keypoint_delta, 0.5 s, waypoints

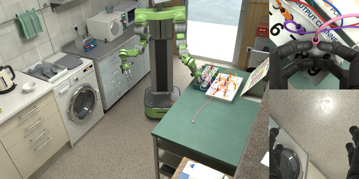R -196 1293 2098, 3 100 2, 39 0 -92, 126, tips 18 -74 147, 18 74 147, -18 74 147, -18 -74 147. L 490 1240 1817, 47 88 10, 21 0 -98, 6, tips 18 12 130, 18 -10 130, -18 -7 130, -18 6 130. Base. Camera 2111, -5 57 82, 100 9 0

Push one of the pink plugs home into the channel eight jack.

R500500500t500500500i500500500m500500500r500500500 L497499500498501506501501494t500498499i500503498m500503499r500497499 B500500500
